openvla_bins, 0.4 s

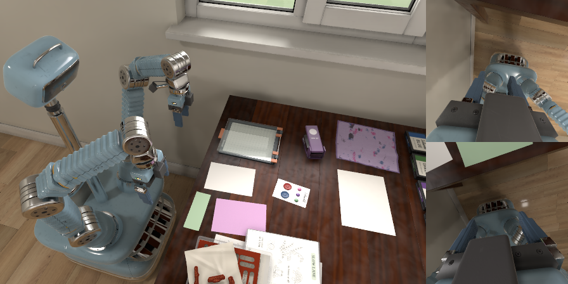R -170 131 850, 7 65 75, -35 72 -60, 94. L -115 -88 1050, 0 68 73, -28 70 -65, 52. Camera 1480, 0 -68 -73

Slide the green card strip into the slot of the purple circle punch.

135 136 127 145 179 137 255 128 128 128 128 128 128 0
